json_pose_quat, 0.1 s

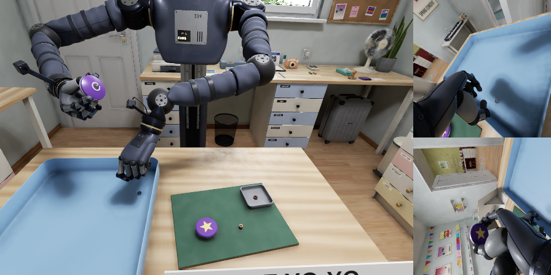R 575 -191 335, 25 83 50, 82 8 -56, 48, tips 16 18 124, 22 82 128, 7 80 124, -10 43 56, -22 42 51. L 572 -125 81, 0 0 -100, -85 52 0, 12, tips 17 -28 106, 18 -66 108, 6 -43 74, -10 -40 66, -21 -39 60. Base. Camera 1038 56 504, -85 2 -52, 0 100 4
{"right": {"position": [0.575, -0.191, 0.335], "rotation": [0.722, -0.482, -0.142, -0.476], "gripper": 0.048, "thumb": [0.016, 0.018, 0.124], "index": [0.022, 0.082, 0.128], "middle": [0.007, 0.080, 0.124], "ring": [-0.010, 0.043, 0.056], "little": [-0.022, 0.042, 0.051]}, "left": {"position": [0.572, -0.125, 0.081], "rotation": [0.001, 0.489, -0.872, -0.002], "gripper": 0.012, "thumb": [0.017, -0.028, 0.106], "index": [0.018, -0.066, 0.108], "middle": [0.006, -0.043, 0.074], "ring": [-0.010, -0.040, 0.066], "little": [-0.021, -0.039, 0.060]}, "base": [0.000, 0.000, 0.000]}

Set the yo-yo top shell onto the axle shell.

{"right": {"position": [0.574, -0.191, 0.335], "gripper": 0.034, "thumb": [0.017, 0.050, 0.114], "index": [0.021, 0.078, 0.128], "middle": [0.006, 0.053, 0.115]}, "left": {"position": [0.572, -0.127, 0.055], "rotation": [0.001, 0.489, -0.872, 0.002], "thumb": [0.017, -0.028, 0.107], "middle": [0.006, -0.043, 0.073], "little": [-0.021, -0.040, 0.059]}}
